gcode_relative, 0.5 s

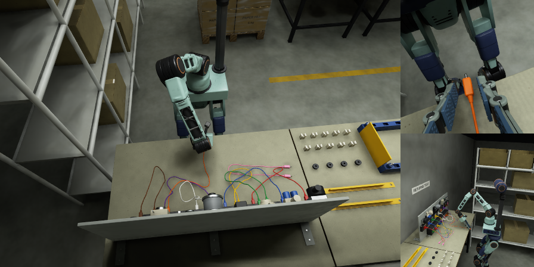R 302 5 30, -64 8 -76, 12 99 0, 34. Base. Camera 993 -42 1164, -53 2 -85, 9 100 -3

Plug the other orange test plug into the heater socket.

G91 G1 X0.2 Y0.4 Z-1.6 A0.0 B0.0 C0.0 S0.0
